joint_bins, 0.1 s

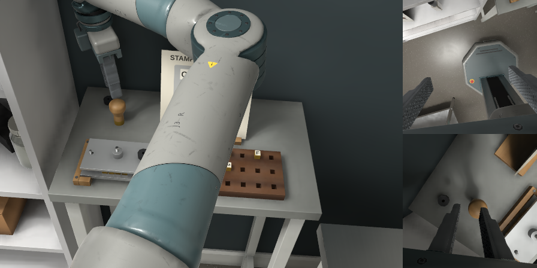R joints 97 12 -97 76 -87 89 -63, 693 -33 998, 6 -8 -99, -81 -59 0, 32. L joints -31 140 75 132 140 -82 82, 331 162 1233, 0 0 -100, 0 -100 0, 128. Torso joints 706. Camera 6 -332 1611, 69 9 -72, 19 -98 6

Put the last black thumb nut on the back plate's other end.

126 124 128 120 126 125 104 64 128 128 128 128 128 128 128 255 128
